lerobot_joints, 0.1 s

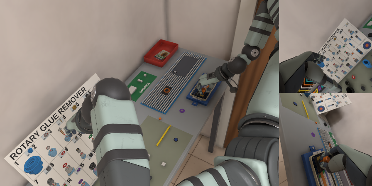R joints 112 65 1 134 -29 39 -108, 357 -266 42, 15 -7 -99, 91 40 11, 0, tips 11 34 103, 20 47 105, 5 41 104, -8 36 47. L joints 147 62 56 121 72 0 -34, 468 293 331, 0 0 -100, -100 0 0, 81, tips 13 10 103, 18 -89 104, 3 -89 105, -11 -90 102. Torso joints 826. Base. Camera 90 513 879, 45 -54 -71, -83 -54 -11
{"right_j1.pos": 112.3, "right_j2.pos": 65.0, "right_j3.pos": 0.9, "right_j4.pos": 134.1, "right_j5.pos": -29.1, "right_j6.pos": 39.1, "right_j7.pos": -108.3, "right_grip.pos": 0, "right_thumb_x.pos": 11.4, "right_thumb_y.pos": 33.7, "right_thumb_z.pos": 103.3, "right_index_x.pos": 19.9, "right_index_y.pos": 46.9, "right_index_z.pos": 105.2, "right_middle_x.pos": 5.0, "right_middle_y.pos": 40.7, "right_middle_z.pos": 103.7, "right_ring_x.pos": -8.4, "right_ring_y.pos": 36.0, "right_ring_z.pos": 46.8, "left_j1.pos": 147.4, "left_j2.pos": 62.1, "left_j3.pos": 56.5, "left_j4.pos": 120.5, "left_j5.pos": 72.1, "left_j6.pos": -0.4, "left_j7.pos": -34.3, "left_grip.pos": 100, "left_thumb_x.pos": 12.6, "left_thumb_y.pos": 10.3, "left_thumb_z.pos": 103.3, "left_index_x.pos": 17.7, "left_index_y.pos": -89.0, "left_index_z.pos": 104.3, "left_middle_x.pos": 3.4, "left_middle_y.pos": -89.5, "left_middle_z.pos": 105.3, "left_ring_x.pos": -10.6, "left_ring_y.pos": -90.1, "left_ring_z.pos": 102.1, "t1.pos": 826.2, "forward.pos": 0.0, "left.pos": 0.0, "turn_left.pos": 0.0}

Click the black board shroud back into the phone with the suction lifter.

{"right_j1.pos": 111.1, "right_j2.pos": 64.8, "right_j3.pos": 1.6, "right_j4.pos": 133.5, "right_j5.pos": -29.7, "right_j6.pos": 38.9, "right_j7.pos": -108.8, "right_grip.pos": 0, "right_thumb_x.pos": 13.3, "right_thumb_y.pos": 41.4, "right_thumb_z.pos": 100.5, "right_index_x.pos": 18.7, "right_index_y.pos": 41.4, "right_index_z.pos": 103.3, "right_middle_x.pos": 4.9, "right_middle_y.pos": 38.1, "right_middle_z.pos": 102.5, "right_ring_x.pos": -8.3, "right_ring_y.pos": 36.0, "right_ring_z.pos": 46.7, "left_j1.pos": 147.4, "left_j2.pos": 62.2, "left_j3.pos": 56.5, "left_j4.pos": 120.6, "left_j5.pos": 72.1, "left_j6.pos": -0.4, "left_j7.pos": -34.3, "left_grip.pos": 100, "left_thumb_x.pos": 12.6, "left_thumb_y.pos": 10.3, "left_thumb_z.pos": 103.3, "left_index_x.pos": 17.8, "left_index_y.pos": -89.0, "left_index_z.pos": 104.3, "left_middle_x.pos": 3.4, "left_middle_y.pos": -89.5, "left_middle_z.pos": 105.3, "left_ring_x.pos": -10.6, "left_ring_y.pos": -90.1, "left_ring_z.pos": 102.1, "t1.pos": 826.2, "forward.pos": 0.1, "left.pos": 0.1, "turn_left.pos": 0.0}
